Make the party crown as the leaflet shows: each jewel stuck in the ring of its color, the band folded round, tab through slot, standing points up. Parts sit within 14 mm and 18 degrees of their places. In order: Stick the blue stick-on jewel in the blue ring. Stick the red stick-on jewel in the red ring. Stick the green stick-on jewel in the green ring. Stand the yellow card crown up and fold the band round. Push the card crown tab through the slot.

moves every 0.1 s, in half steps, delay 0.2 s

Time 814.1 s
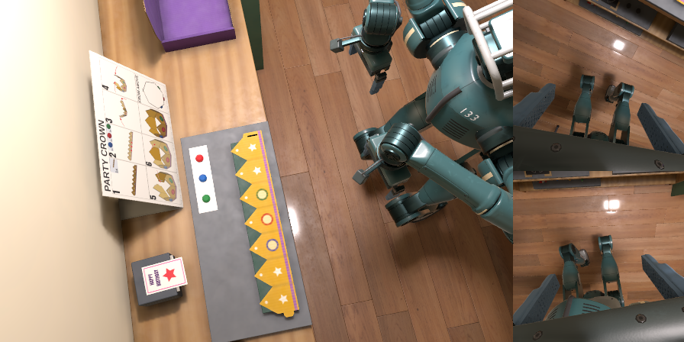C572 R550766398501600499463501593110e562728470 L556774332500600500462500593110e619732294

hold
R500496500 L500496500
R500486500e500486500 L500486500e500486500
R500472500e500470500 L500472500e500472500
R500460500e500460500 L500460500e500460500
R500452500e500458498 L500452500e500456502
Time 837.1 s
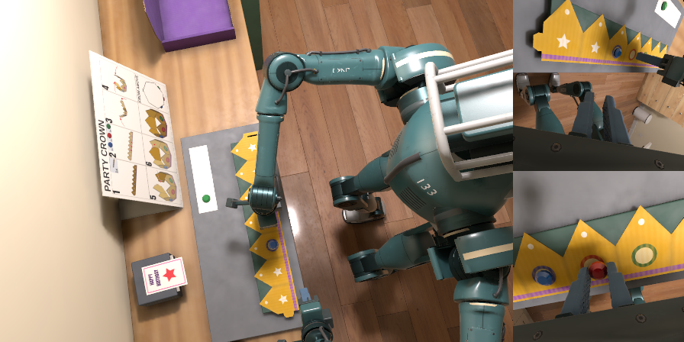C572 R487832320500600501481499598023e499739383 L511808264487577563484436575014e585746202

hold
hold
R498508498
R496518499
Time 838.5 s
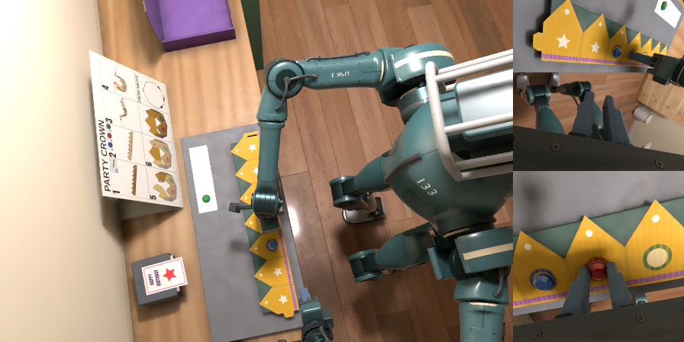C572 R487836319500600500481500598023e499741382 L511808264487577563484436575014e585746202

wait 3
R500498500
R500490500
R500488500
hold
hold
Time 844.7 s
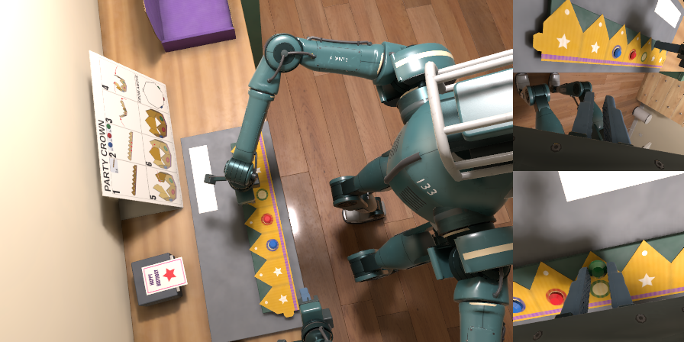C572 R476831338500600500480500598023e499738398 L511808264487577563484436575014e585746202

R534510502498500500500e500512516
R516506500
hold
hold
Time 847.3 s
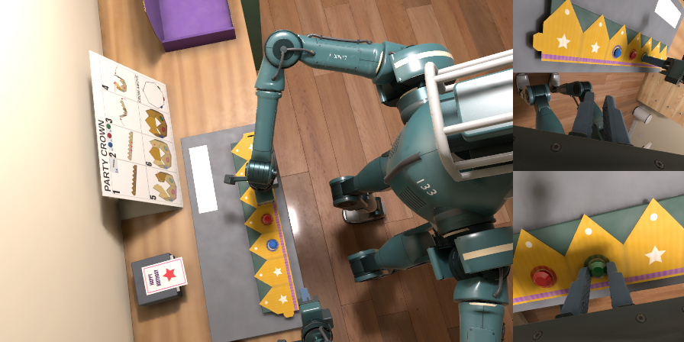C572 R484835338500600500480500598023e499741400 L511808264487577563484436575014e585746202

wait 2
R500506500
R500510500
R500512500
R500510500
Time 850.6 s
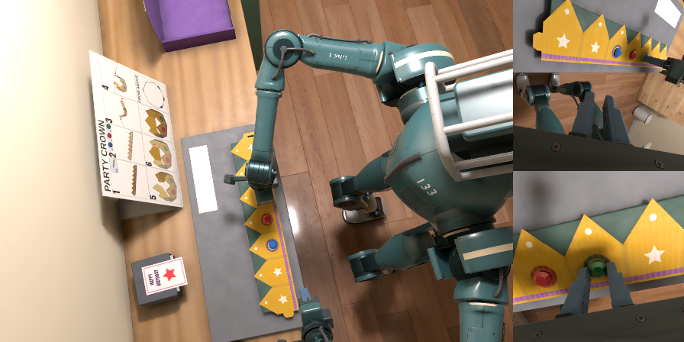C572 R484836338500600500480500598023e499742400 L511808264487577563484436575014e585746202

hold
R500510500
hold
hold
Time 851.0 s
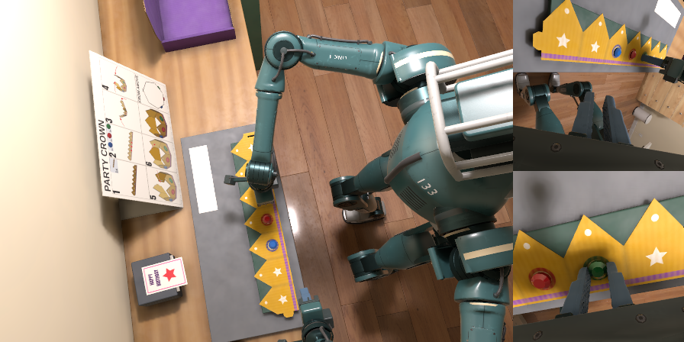C572 R484836338500600500481500598023e499742400 L511808264487577563484436575014e585746202

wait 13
R500500500
R500492500
R500490500
hold
hold
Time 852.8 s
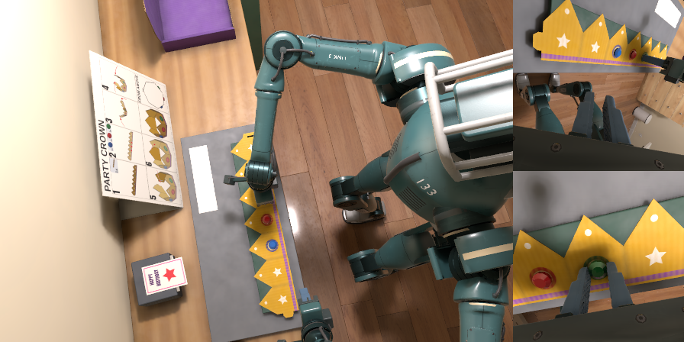C572 R484835338500600500480500598023e499742400 L511808264487577563484436575014e585746202

R500500500
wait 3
R498500498
R498504498
R500510500
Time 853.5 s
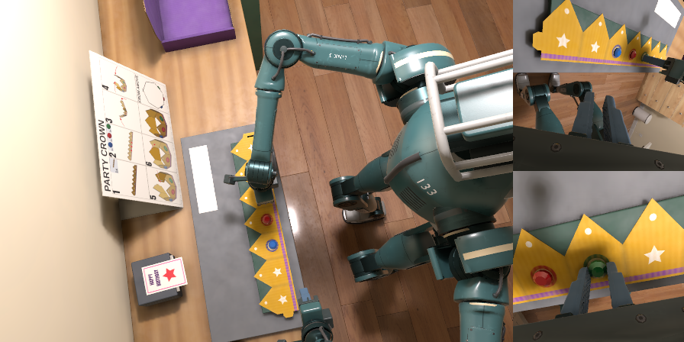C572 R484835338500600500480500598023e499741400 L511808264487577563484436575014e585746202

R502514500
R502512500
R502510500
hold
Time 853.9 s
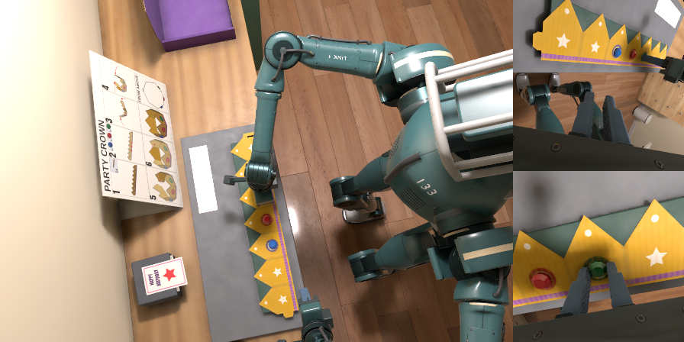C572 R483836338500600500481500598023e499742400 L511808264487577563484436575014e585746202

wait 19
R500500500
R500492500
R500490500
hold
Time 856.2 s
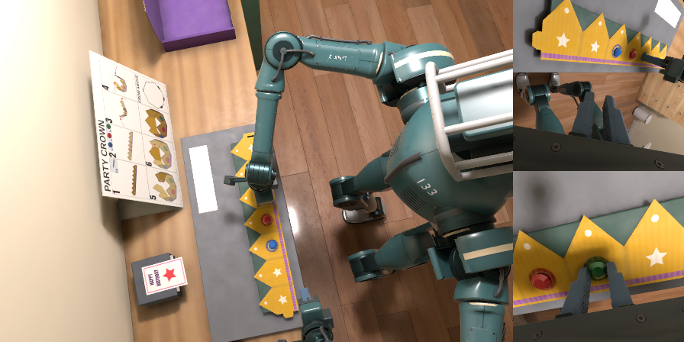C572 R483836338500600500480500598023e499742400 L511808264487577563484436575014e585746202

hold
R500500500
hold
hold
R500490500
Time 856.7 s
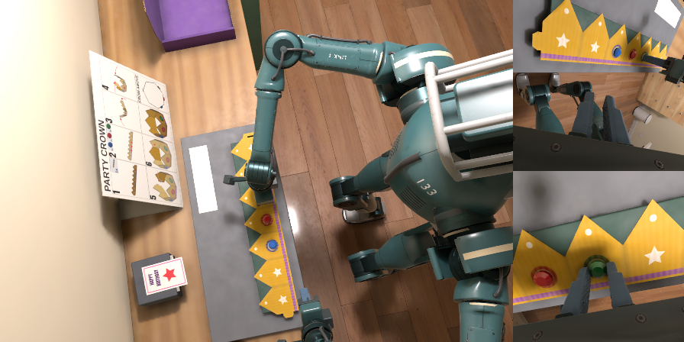C572 R484835338500600500480500598023e499742400 L511808264487577563484436575014e585746202

R500482500
R500480500
R500484500e502484500
R500490500
hold
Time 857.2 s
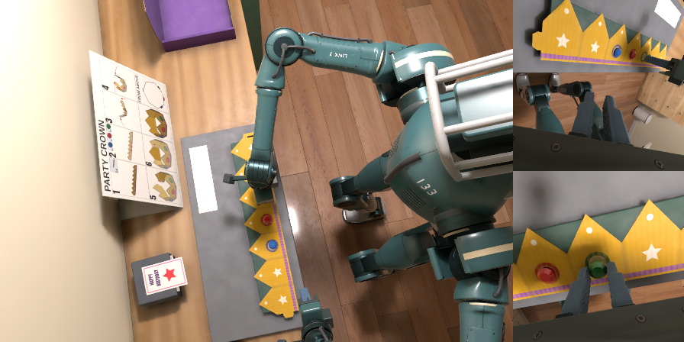C572 R484832338500600500480500598023e500739401 L511808264487577563484436575014e585746202

hold
hold
R500508500
R500516500
R502520500
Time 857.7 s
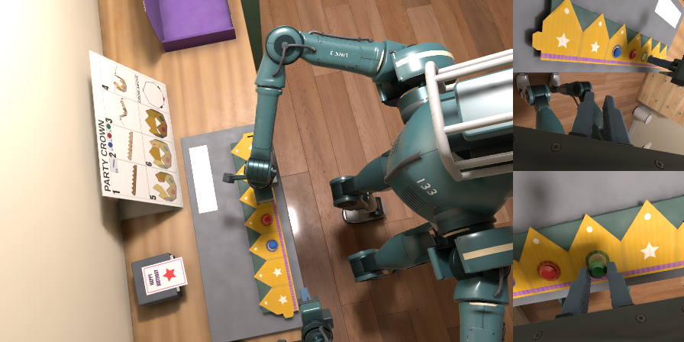C572 R484831338500600500480500598023e500739401 L511808264487577563484436575014e585746202

R500520500
R500518500
R500516500
R500512500
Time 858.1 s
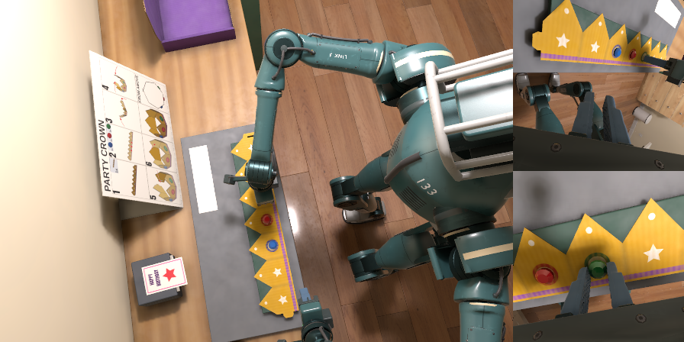C572 R484835338500600500481500598023e499741400 L511808264487577563484436575014e585746202

R500510500
hold
hold
hold
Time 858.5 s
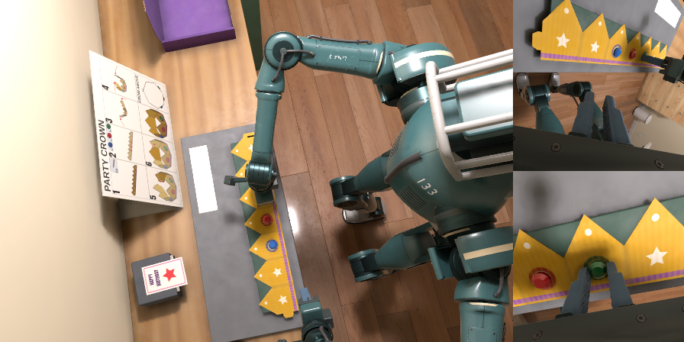C572 R484836338500600500480500598023e499742399 L511808264487577563484436575014e585745202

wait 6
R500500502
R500492502
R500490500
hold
hold
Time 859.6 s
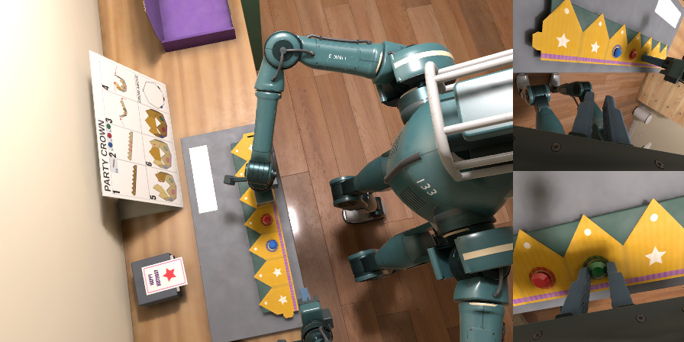C572 R484835338500600500480500598023e499741400 L511808264487577563484436575014e585746202

R500500500
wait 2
R500480500
R500458500
R500450500
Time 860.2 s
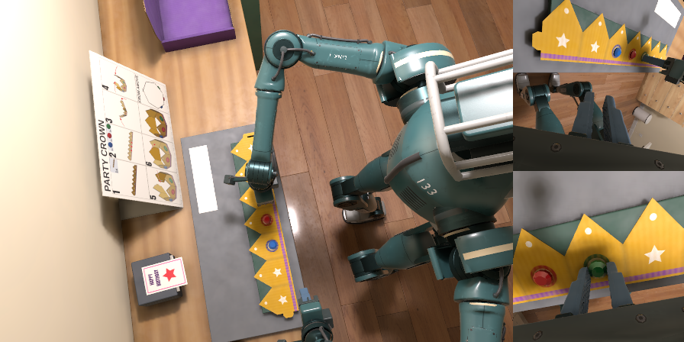C572 R484834338500600500480500598023e499740400 L511808264487577563484436575014e585746202

R500458500
R500476500
R498494500
R500520500
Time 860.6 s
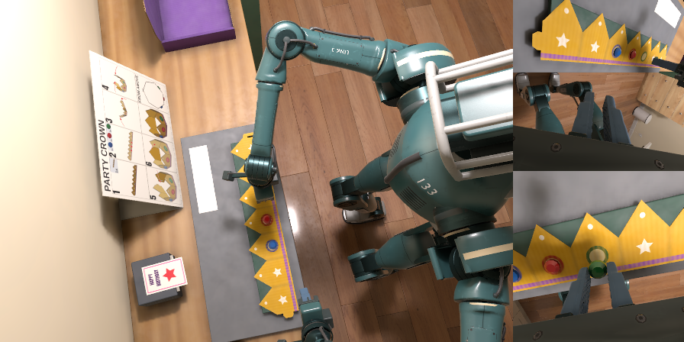C572 R484825338500600500480500598023e500736403 L511808264487577563484436575014e585746202

R500538500
R500542500
R500534500e496512488
R500526500
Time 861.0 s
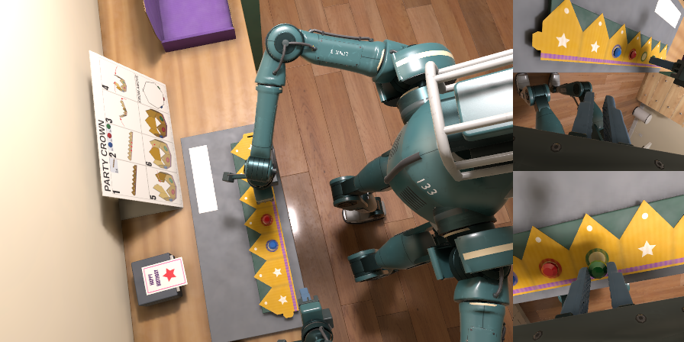C572 R484831338501600500480500598023e499740401 L511808264487577563484436575014e585746202

R500520500
R500516500
R500514500
R502512500
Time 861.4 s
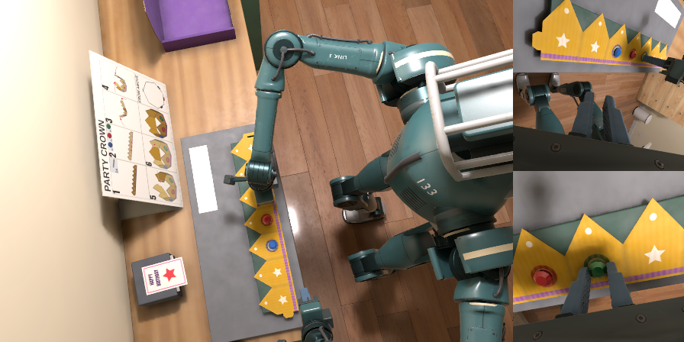C572 R484836338500600500480500598023e499741400 L511808264487577563484436575014e585746202

R502512500
hold
hold
hold
hold
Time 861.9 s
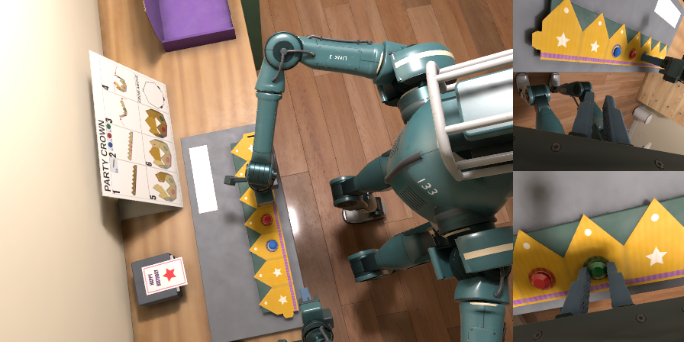C572 R484836338500600500480500598023e499742399 L511808264487577563484436575014e585745202

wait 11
R502502502
R502492502
R500490500
hold
R500498500
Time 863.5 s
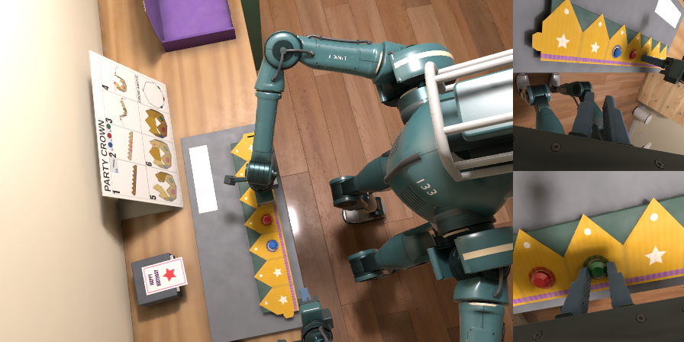C572 R484835338500600500480500598023e499741400 L511808264487577563484436575014e585746202

hold
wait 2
R500504500
R500508500
R500508500
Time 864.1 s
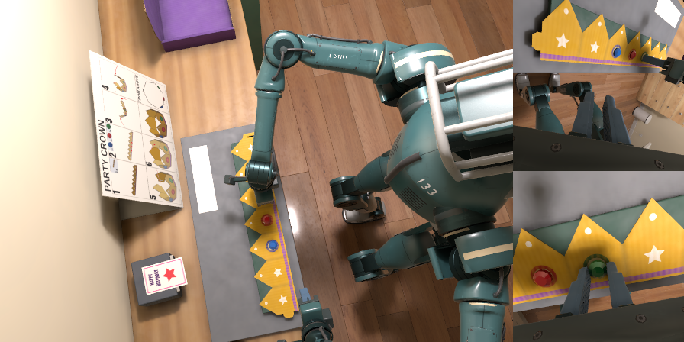C572 R484835338500600500480500598023e499741400 L511808264487577563484436575014e585746202

R500504500500500500510
R500502500500500500509
hold
hold
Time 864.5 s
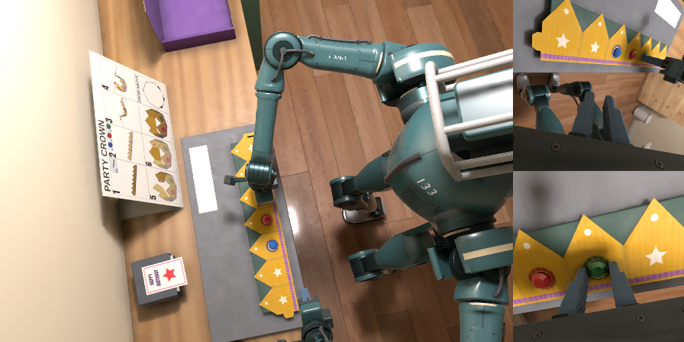C572 R484836338500600500480500598032e499742400 L511808264487577563484436575014e585746202

hold
R500492500
R500486500
R498482498
R496484497
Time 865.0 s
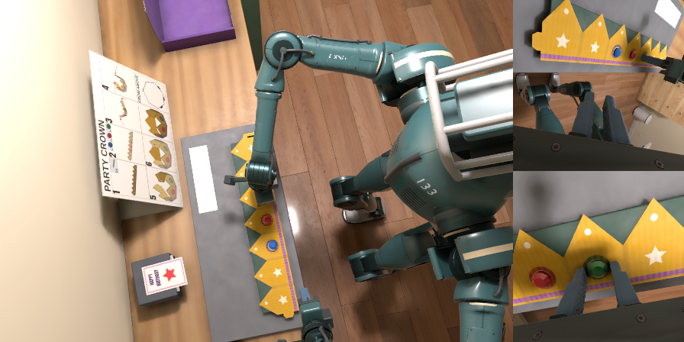C572 R484835338500600500480500598032e499741400 L511808264487577563484436575014e585746202

R496490497
hold
hold
R500500500500500500468
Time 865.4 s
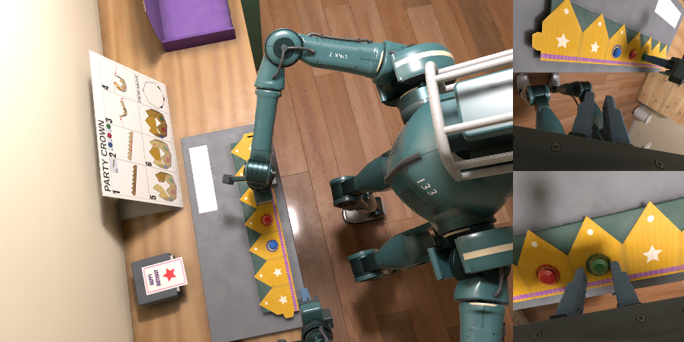C572 R483833337500600500480500598032e499740400 L511808264487577563484436575014e585746202

hold
hold
hold
hold
hold
